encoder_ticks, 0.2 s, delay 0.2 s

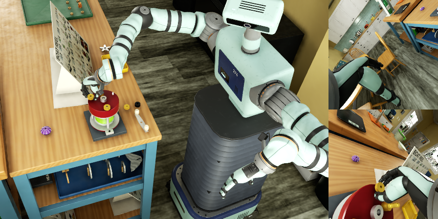R joints 107 41 -91 74 109 -113 147, 630 -152 156, 0 1 -100, 59 -80 0, 24, tips 12 22 104, 20 58 105, 5 58 105. L joints -28 84 66 123 121 -98 52, 356 449 248, 0 0 -100, -100 0 0, 81, tips 13 10 103, 18 -89 104, 3 -90 105. Torso joints 214. Base. Camera 854 865 1188, -33 -60 -73, -91 40 8
3270,2509,1014,2895,3290,762,3715,24,12,22,104,20,58,105,5,58,105,1730,3000,2797,3446,3425,928,2645,81,13,10,103,18,-89,104,3,-90,105,214,0,0,2048

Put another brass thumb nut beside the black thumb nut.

3306,2426,948,2751,3453,656,3900,4,14,36,100,19,50,103,5,50,103,1729,3000,2799,3448,3426,927,2647,81,13,10,103,18,-89,104,3,-90,105,214,0,0,2048
